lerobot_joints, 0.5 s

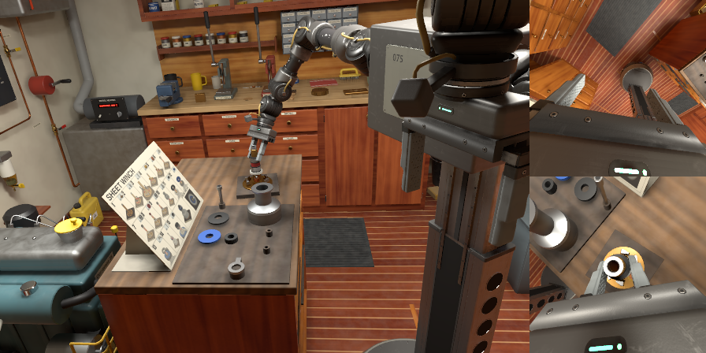R joints 42 99 -103 88 2 23 -112, 293 -680 140, 50 22 -84, 40 -92 0, 37. L joints -23 142 28 100 -73 45 131, 466 429 543, 0 0 -100, 0 -100 0, 110. Torso joints 934. Base. Camera 772 694 771, -31 -84 -44, -92 39 -9
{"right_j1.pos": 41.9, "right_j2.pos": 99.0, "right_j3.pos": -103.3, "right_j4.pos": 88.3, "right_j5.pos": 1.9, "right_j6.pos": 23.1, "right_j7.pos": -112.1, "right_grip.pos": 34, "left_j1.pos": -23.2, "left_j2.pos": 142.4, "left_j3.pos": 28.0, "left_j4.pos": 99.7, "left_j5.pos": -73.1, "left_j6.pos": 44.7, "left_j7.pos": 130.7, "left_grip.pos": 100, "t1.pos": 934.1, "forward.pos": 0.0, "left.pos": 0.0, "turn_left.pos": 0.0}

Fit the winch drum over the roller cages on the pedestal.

{"right_j1.pos": 41.8, "right_j2.pos": 99.2, "right_j3.pos": -103.1, "right_j4.pos": 88.4, "right_j5.pos": 1.7, "right_j6.pos": 23.0, "right_j7.pos": -112.2, "right_grip.pos": 44, "left_j1.pos": -23.2, "left_j2.pos": 142.4, "left_j3.pos": 28.0, "left_j4.pos": 99.7, "left_j5.pos": -73.1, "left_j6.pos": 44.7, "left_j7.pos": 130.8, "left_grip.pos": 100, "t1.pos": 934.1, "forward.pos": 0.0, "left.pos": 0.0, "turn_left.pos": 0.0}
